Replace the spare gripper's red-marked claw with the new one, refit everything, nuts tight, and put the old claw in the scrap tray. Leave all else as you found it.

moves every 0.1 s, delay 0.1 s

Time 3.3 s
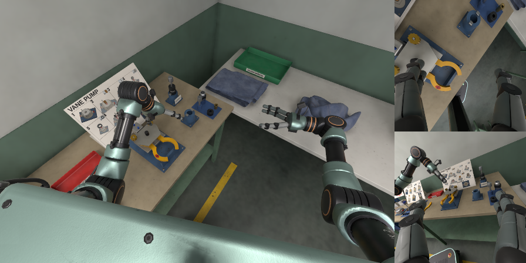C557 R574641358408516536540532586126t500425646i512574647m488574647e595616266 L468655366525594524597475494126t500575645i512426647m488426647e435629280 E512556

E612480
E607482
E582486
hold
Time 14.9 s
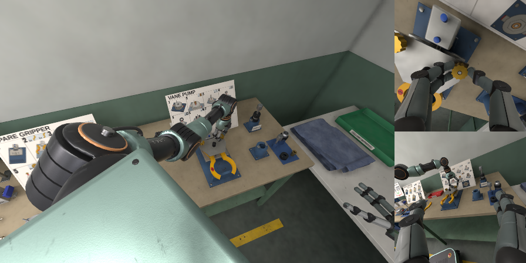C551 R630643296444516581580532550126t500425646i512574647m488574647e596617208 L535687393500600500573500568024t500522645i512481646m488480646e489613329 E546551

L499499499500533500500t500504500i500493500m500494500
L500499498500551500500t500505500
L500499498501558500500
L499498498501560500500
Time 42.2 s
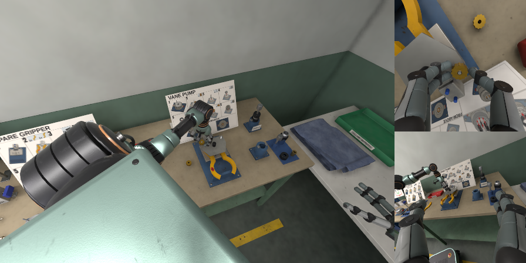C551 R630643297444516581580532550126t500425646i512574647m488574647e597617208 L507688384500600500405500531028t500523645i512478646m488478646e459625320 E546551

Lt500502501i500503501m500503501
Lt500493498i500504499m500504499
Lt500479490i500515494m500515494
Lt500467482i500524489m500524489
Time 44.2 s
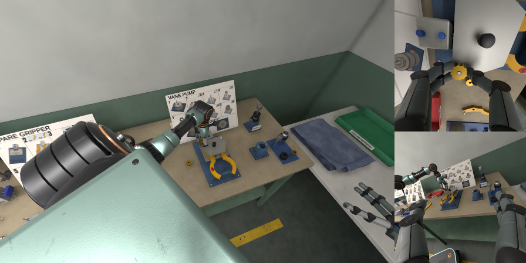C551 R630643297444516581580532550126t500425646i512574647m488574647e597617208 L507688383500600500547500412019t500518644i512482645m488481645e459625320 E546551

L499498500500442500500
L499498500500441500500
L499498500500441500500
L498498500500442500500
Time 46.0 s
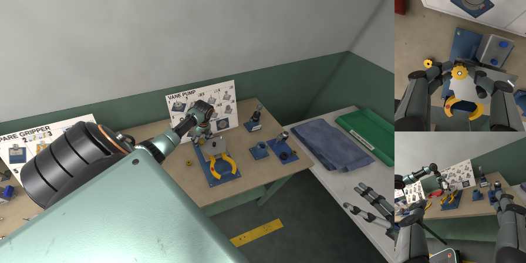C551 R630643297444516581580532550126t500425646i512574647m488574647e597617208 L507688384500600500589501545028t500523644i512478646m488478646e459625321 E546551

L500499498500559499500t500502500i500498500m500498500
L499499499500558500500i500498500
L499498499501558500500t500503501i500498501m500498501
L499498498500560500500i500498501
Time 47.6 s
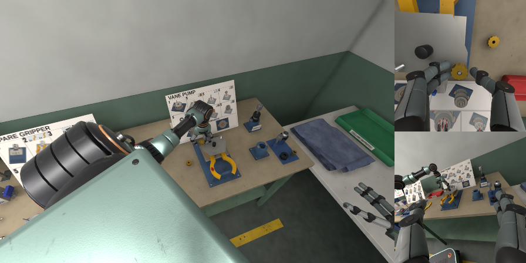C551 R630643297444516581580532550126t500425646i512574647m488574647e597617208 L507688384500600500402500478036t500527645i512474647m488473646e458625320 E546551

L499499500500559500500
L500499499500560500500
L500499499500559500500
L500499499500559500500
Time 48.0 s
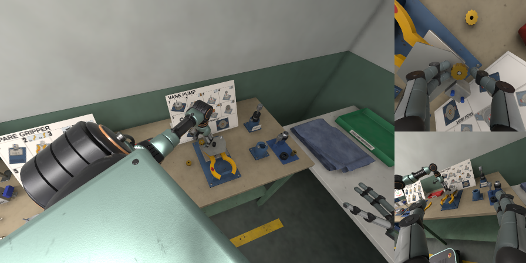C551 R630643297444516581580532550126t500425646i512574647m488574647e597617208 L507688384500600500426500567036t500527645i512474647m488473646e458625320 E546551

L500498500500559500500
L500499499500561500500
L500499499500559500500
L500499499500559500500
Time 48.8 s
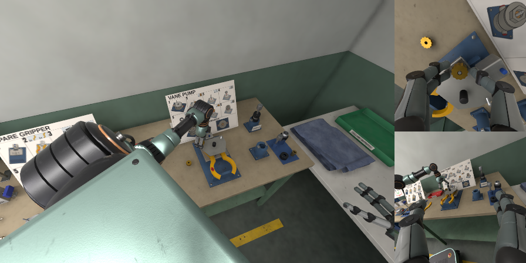C551 R630643297444516581580532550126t500425646i512574647m488574647e597617208 L508688384500600499538501592036t500527645i512474647m488473646e459625321 E546551

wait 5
Lt500495500i500505500m500505500
hold
L499499500501500500500t500495500i500506500
Lt500495500i500506500m500505500
Lm500505500
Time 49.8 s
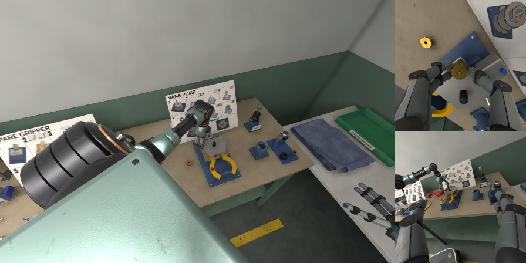C551 R630643297444516581580532550126t500425646i512574647m488574647e597617208 L507688384500600500538500592026t500522645i512479647m488478646e459625321 E546551

L500499499500496500500t500492498i500506498m500506499
L500499499500476500500t500484493i500513495m500512496
L499499499500455499500t500481492i500515494m500514495
L499498499500444499500t500484493i500512495m500512495
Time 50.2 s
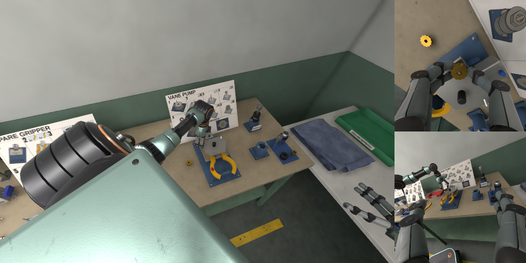C551 R630643297444516581580532550126t500425646i512574647m488574647e597617208 L507688384500600500525500597022t500520645i512481647m488480647e459625321 E546551

L499498499500441500500t500484494i500513496m500513496
L499498498500441500500t500483493i500514495
L500498498500440500500
L500498499500441500500
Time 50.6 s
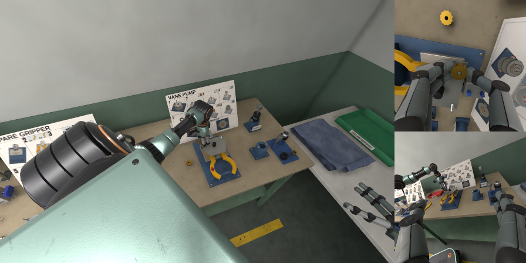C551 R630643297444516581580532550126t500425646i512574647m488574647e597617208 L507688384500600500447500584021t500519645i512481646m488481646e459625320 E546551

L500498499500441500500t500484494i500513496m500512496
L500498499500441500500
L500498499500440500500
L500498499500441500500t500485494i500512496m500511496
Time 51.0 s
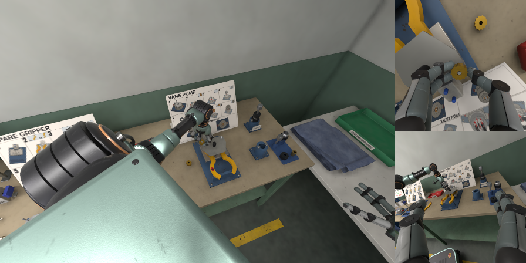C551 R630643297444516581580532550126t500425646i512574647m488574647e597617208 L507688384500600500400500506021t500519645i512482646m488481646e459625321 E546551

L500498499501439500500i500511496
L500498499501440500500t500486495m500510497
L500498499500440500500
L500498499500441500500i500510497m500509497
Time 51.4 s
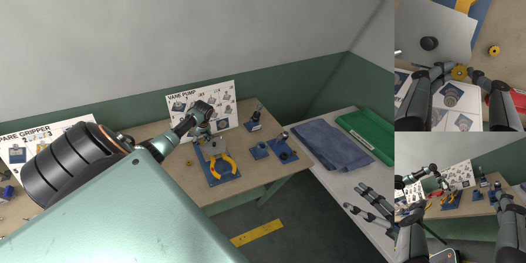C551 R630643297444516581580532550126t500425646i512574647m488574647e597617208 L507688383500600500423500436021t500520645i512482646m488481646e459625320 E546551

L500498500500440500500
L500498500500440500500
L500498500500440500500
L500499500501441500500t500487495i500509497
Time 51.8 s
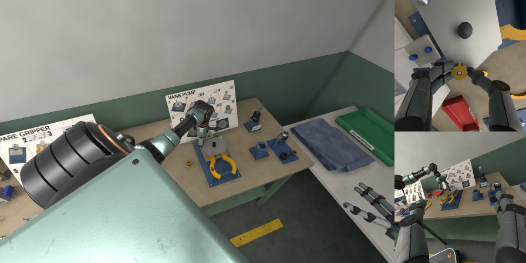C551 R630643297444516581580532550126t500425646i512574647m488574647e597617208 L507688383500600499496499400021t500520645i512482647m488481646e459625321 E546551

L500499500501440500500
L500498500500441500500m500508497
L500498500500440500500
L500499500500439500500
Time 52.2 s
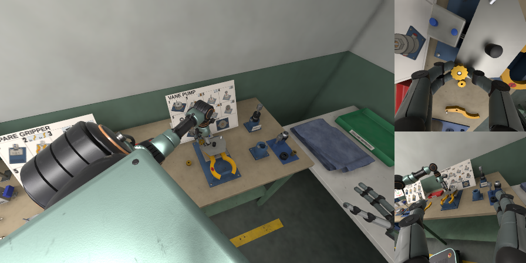C551 R630643297444516581580532550126t500425646i512574647m488574647e597617208 L508688384500600499579500438021t500520645i512482647m488481646e459625321 E546551

L499498500500440500500
L499498500500440500500i500510497m500510497
L499498500500440500500t500486495
L499498500501440500500
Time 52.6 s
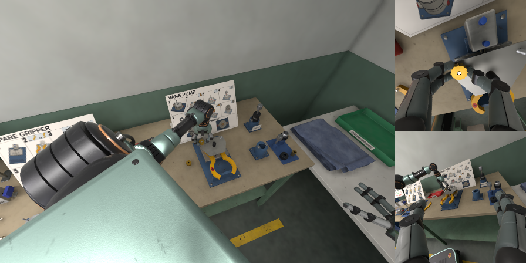C551 R630643297444516581580532550126t500425646i512574647m488574647e597617208 L508688384500600499598500519021t500519645i512481647m488481646e459625321 E546551

L499499499501457500500
L499499499500479500500t500487495
hold
hold
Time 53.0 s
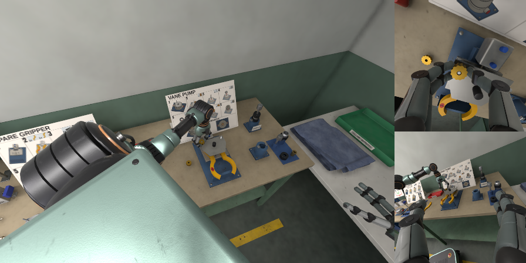C551 R630643297444516581580532550126t500425646i512574647m488574647e597617208 L508688384500600500578500563021t500519645i512481647m488481646e459625320 E546551

Lt500489496i500509497m500509497
Lt500495499i500504499m500504499
Lt500501500i500499500m500499500
L499498499500504500500t500502500i500498500m500498500
L500499499500524500500t500503500i500497500m500497500
L500499499500545500500t500503500i500496500m500496500
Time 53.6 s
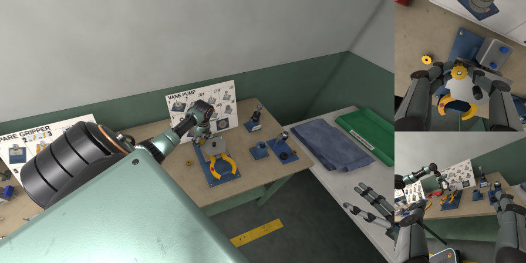C551 R630643297444516581580532550126t500425646i512574647m488574647e597617208 L508687384500600500581500559025t500522646i512479647m488479647e459625321 E546551

L500499498500557500500t500505500i500494500m500494500
L499499498500558500500m500496500
L499499498500559500500t500503500
L499499498500560500500t500502500
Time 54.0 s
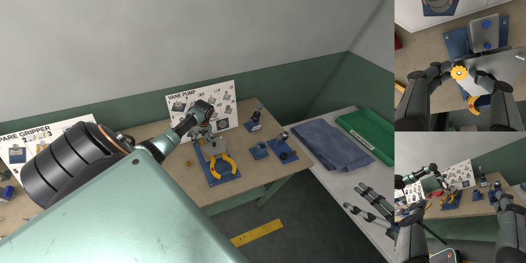C551 R630643297444516581580532550126t500425646i512574647m488574647e597617208 L508688384500600500599500485035t500526646i512474647m488474647e459625321 E546551

L499499498500561500500
L499499499500559500500
L499499499500559499500
L499499499500559499500
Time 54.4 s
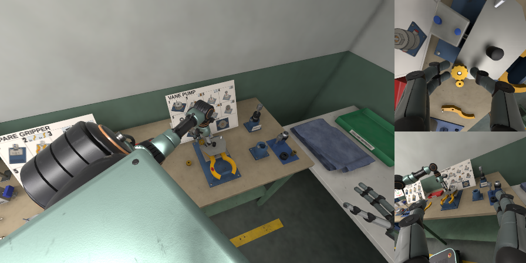C551 R630643297444516581580532550126t500425646i512574647m488574647e597617208 L508688383500600500554500416037t500528646i512473647m488474647e459625320 E546551

L498499499500560500500
L498499499500560500500
L499499499500559500500
L499499499500560500500
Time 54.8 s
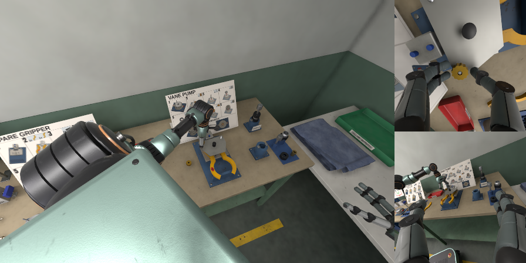C551 R630643297444516581580532550126t500425646i512574647m488574647e597617208 L507688383500600500482500402037t500528646i512473647m488474647e459625320 E546551

L499499500500560500500
L499498500500559500500
L499498500500559500500
L499499499500560500500
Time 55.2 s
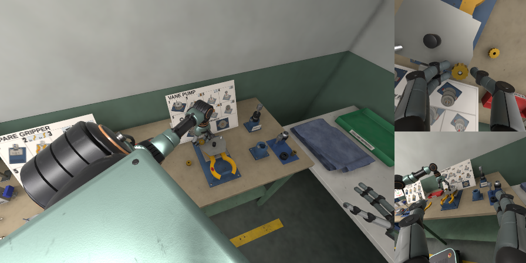C551 R630643297444516581580532550126t500425646i512574647m488574647e597617208 L507687384500600500409500458037t500528646i512473647m488474647e459625321 E546551

L499499499500559500500
L499499500500559500500
L500499500500559500500
L500499500500559500500
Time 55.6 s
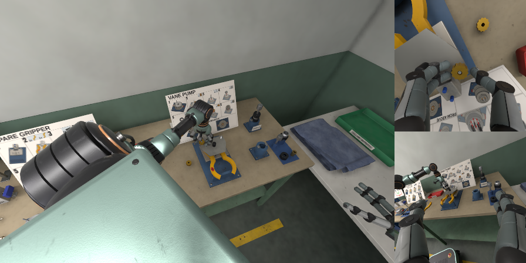C551 R630643297444516581580532550126t500425646i512574647m488574647e597617208 L507687384500600500405500530037t500528646i512473647m488474647e459625321 E546551

L500499499500559500500
L500499499500558500500
L500499499500559500500
L500499499500559499500
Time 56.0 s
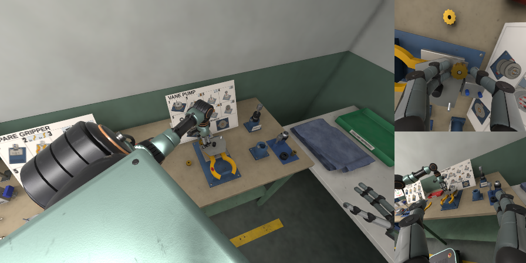C551 R630643297444516581580532550126t500425646i512574647m488574647e597617208 L507688384500600500459500591037t500528646i512473647m488474647e459625321 E546551

L500499499500559499500
L499499499500542500500
L499499499501520500500
hold
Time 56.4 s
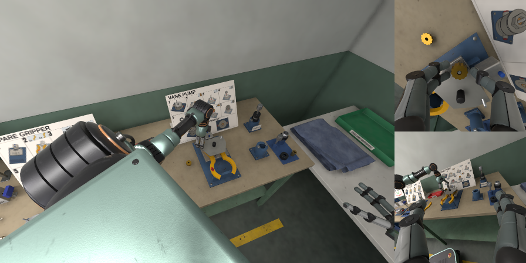C551 R630643297444516581580532550126t500425646i512574647m488574647e597617208 L508688384500600500533500594037t500528646i512473647m488474647e459625321 E546551

L499499499500501500500
hold
hold
L500499499t500498500i500503500m500502500
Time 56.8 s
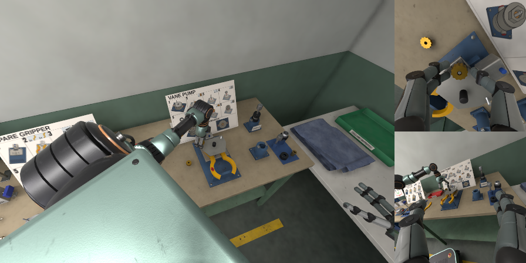C551 R630643297444516581580532550126t500425646i512574647m488574647e597617208 L507688384500600500538500592037t500528646i512473647m488474647e459625321 E546551

L500498499500499500500t500494500i500506500m500505500
hold
Lt500495500i500506500m500505500
Lt500495500i500505500m500505500
L499499499500496500500t500493498i500506498m500505499
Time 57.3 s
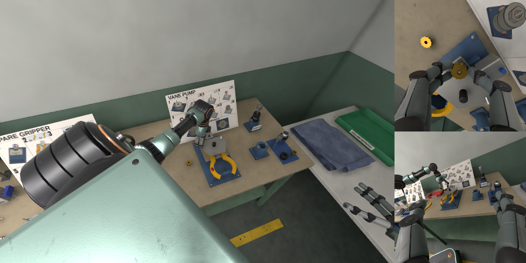C551 R630643297444516581580532550126t500425646i512574647m488574647e597617208 L508687384500600500537500593025t500522646i512479647m488479647e459625321 E546551

L499499499500477500500t500484494i500513495m500511496
L499499500500455500500t500481492i500515494m500513495
L499499499500443500500t500484493i500512495m500511496
L499498499501441500500t500484494i500513496m500512497
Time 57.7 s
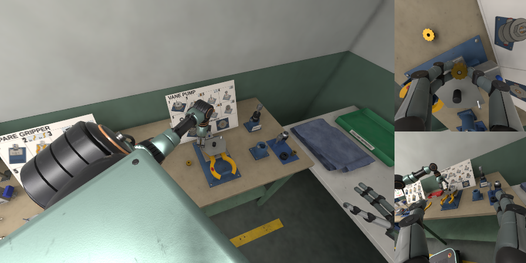C551 R630643297444516581580532550126t500425646i512574647m488574647e597617208 L507688384500600500507500600021t500519645i512481646m488481646e459625321 E546551

L499498499501442500500t500483493i500514495m500512496
L499499498500440500500
L499499498500439500500
L500498498500441500500t500484494i500513496m500511496
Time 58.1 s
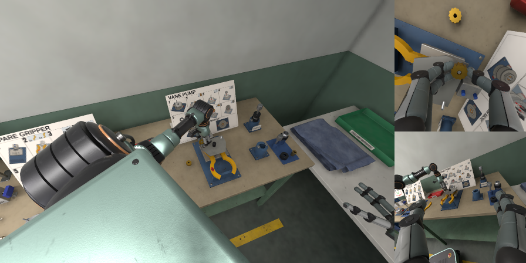C551 R630643297444516581580532550126t500425646i512574647m488574647e597617208 L507688384500600500423500564020t500519645i512481646m488482646e459625320 E546551

L500498498500440500500
L500499498500440499500
L500499498500440500500
L500498498500441500500t500485494i500512496m500510497
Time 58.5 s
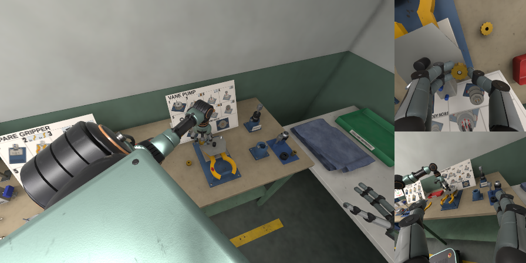C551 R630643297444516581580532550126t500425646i512574647m488574647e597617208 L507687384500600500401500485021t500519645i512481646m488482646e459625320 E546551

L501499499500440500500i500511496
L501499499500441500500m500509497
L501498499500439500500
L501499499500440500500
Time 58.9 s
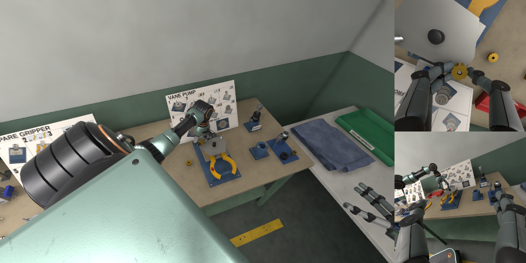C551 R631643297444516581580532550126t500425646i512574647m488574647e597617208 L507687384500600499447499415021t500520645i512482646m488482646e459625321 E546551

L501499499501441500500
L501498499501441500500
L501498500500440500500
L501499500500441499500
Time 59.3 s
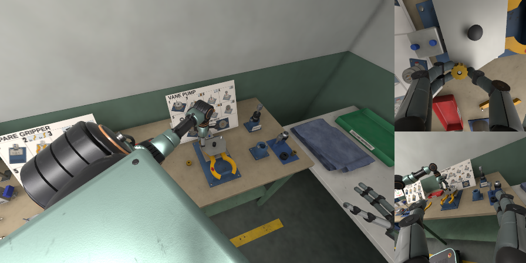C551 R631643297444516581580532550126t500425646i512574647m488574647e597617208 L508687383500600500518500402021t500520645i512481646m488482646e459625320 E546551

L501499500501440500500t500484494i500512496m500511496
L500498500501441500500
L500498501500441500500
L500499501500440500500
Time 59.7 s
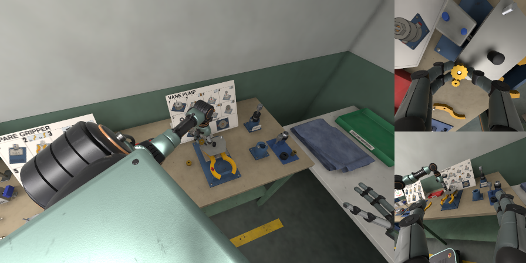C551 R630643297444516581580532550126t500425646i512574647m488574647e597617208 L508687383500600500590500457021t500519645i512481646m488481646e459625321 E546551

L500498501500440500500
L499498500501440500500
L499499500501441500500
L499499500500458500500
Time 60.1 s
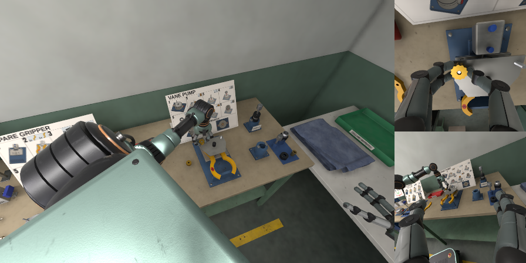C551 R630643297444516581580532550126t500425646i512574647m488574647e597617208 L508687384500600500592500539021t500519645i512481646m488481646e459625320 E546551

L499499500500480500500
Lt500489496i500510497m500508498
Lt500490497i500508498m500507498
hold
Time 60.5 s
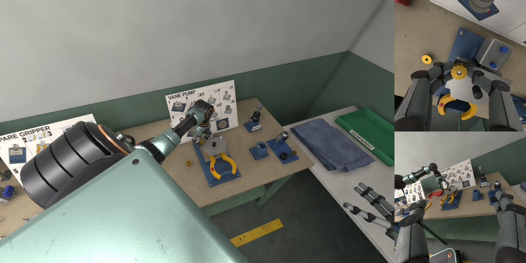C551 R630643297444516581580532550126t500425646i512574647m488574647e597617208 L508687384500600500577500563021t500519645i512481646m488481646e459625321 E546551

Lt500496499i500504499m500503499
Lt500500499i500500499m500500499
Lt500502500i500499500m500498500
Lt500503500i500497500m500497500
L499499499500516500500t500504500i500496500m500496500
L499499499500539500500t500506500i500494500m500494500
L500499498500555500500m500496500
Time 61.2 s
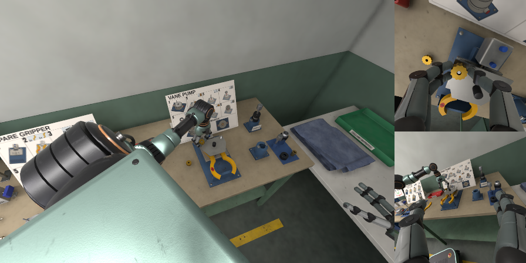C551 R630643297444516581580532550126t500425646i512574647m488574647e597617208 L508687384500600500586500550029t500523645i512477647m488477646e459625321 E546551

L500499498500558500500i500497500
L499499498500558500500i500499500
L499499498500560500500
L499498499500559500500
